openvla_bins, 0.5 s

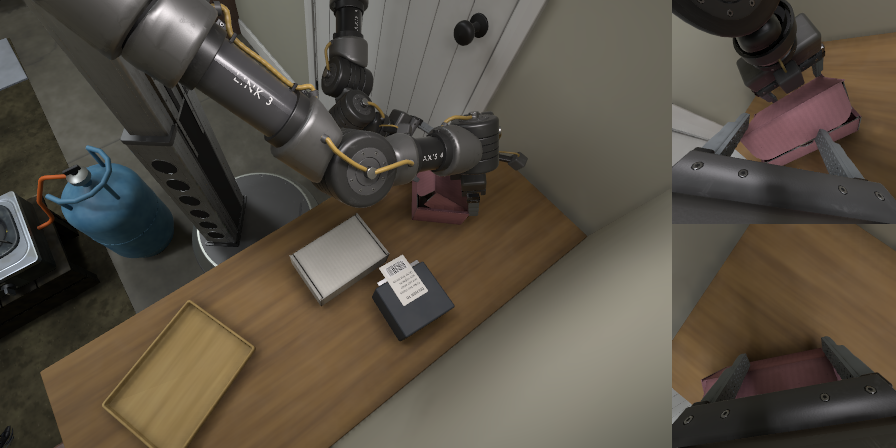R 318 -78 820, 32 43 85, -10 90 -42, 100. L 200 -150 786, 82 31 48, -46 85 25, 92. Base. Camera 767, 2 -42 -91

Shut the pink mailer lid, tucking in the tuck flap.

128 128 128 128 128 128 232 134 130 131 129 123 131 213 128 128 128
